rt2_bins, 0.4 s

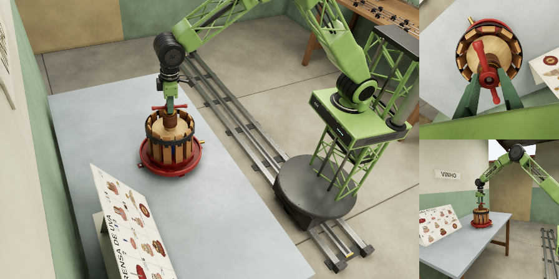R 943 31 1063, 1 0 -100, 13 99 0, 35. Base. Camera 1133 937 1819, -26 -66 -70, -95 31 7

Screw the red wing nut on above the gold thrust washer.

0 127 128 127 130 128 62 127 128 128 128
